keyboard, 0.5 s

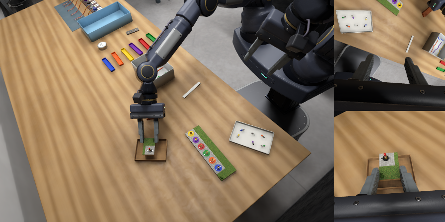R -148 643 313, -4 62 -78, -100 1 6, 39. L 185 415 399, -33 94 12, -80 -34 49, 59. Camera 691, -11 83 54, 99 13 0

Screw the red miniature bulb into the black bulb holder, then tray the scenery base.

R> f21 s2 x2
